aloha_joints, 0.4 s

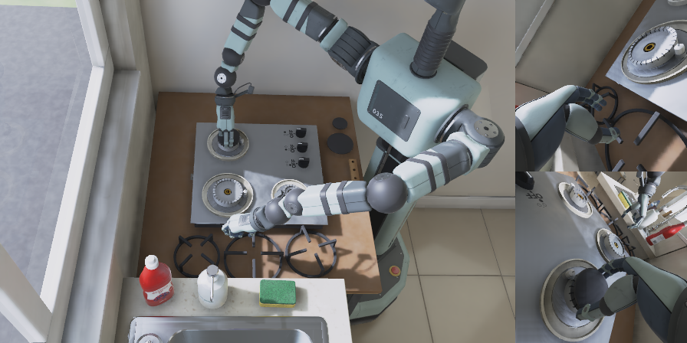R joints 144 65 -27 106 -11 -20 -111, 346 -411 92, -1 -2 -100, 64 77 -2, 68, tips 12 -3 105, 20 77 105, 5 77 105, -8 36 47. L joints 94 -5 49 67 20 -2 -58, 554 -105 106, -2 0 -100, -64 77 1, 43, tips 13 -11 104, 20 -67 105, 5 -67 105, -8 -34 56. Torso joints 825. Base. Camera 1057 411 1429, -42 -40 -81, -75 66 6
[1.646, -0.079, 0.862, 1.169, 0.352, -0.026, -1.005, 0.53, 0.013, -0.011, 0.104, 0.020, -0.067, 0.105, 0.005, -0.067, 0.105, -0.008, -0.034, 0.056, 2.519, 1.133, -0.479, 1.854, -0.186, -0.357, -1.936, 0.84, 0.012, -0.003, 0.105, 0.020, 0.077, 0.105, 0.005, 0.077, 0.105, -0.008, 0.036, 0.047, 0.825, 0.000, 0.000, 0.000]

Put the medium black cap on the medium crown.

[1.646, -0.079, 0.862, 1.169, 0.352, -0.026, -1.005, 0.54, 0.013, -0.011, 0.104, 0.020, -0.068, 0.105, 0.005, -0.067, 0.105, -0.009, -0.033, 0.056, 2.509, 1.134, -0.473, 1.854, -0.184, -0.347, -1.942, 0.66, 0.012, 0.015, 0.106, 0.020, 0.068, 0.106, 0.005, 0.068, 0.104, -0.008, 0.037, 0.047, 0.825, 0.000, 0.000, 0.000]
